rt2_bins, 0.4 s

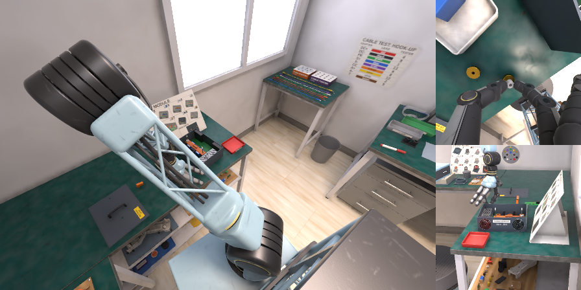R 537 57 45, -6 -10 -99, -53 -84 11, 11, tips 0 -14 175, 30 125 157, 0 20 180, -30 123 158. Camera 8 160 861, 57 -38 -73, -55 -84 0

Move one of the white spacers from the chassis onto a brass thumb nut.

0 128 128 124 128 128 128 255 128 128 128 128 128 128 128 128 128 128 128 128
